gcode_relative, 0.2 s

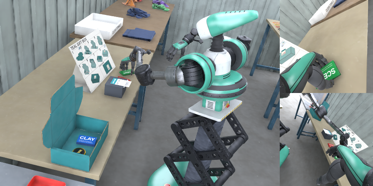R 421 -220 950, 4 17 -98, 26 95 18, 86, tips 15 -4 125, 21 97 126, 4 97 126, -12 98 121, -27 98 106. L 670 -35 814, 1 0 -100, -97 23 -1, 50, tips 15 -10 124, 21 -75 125, 4 -76 125, -13 -75 121, -28 -90 109. Base. Camera -493 1342 1683, 52 -69 -50, -75 -65 12

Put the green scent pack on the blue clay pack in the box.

T1 G91 G1 X0.0 Y0.0 Z0.0 A0.0 B0.0 C0.0 S86.7
T2 G91 G1 X0.1 Y0.2 Z12.4 A-0.2 B-0.2 C0.4 S35.5
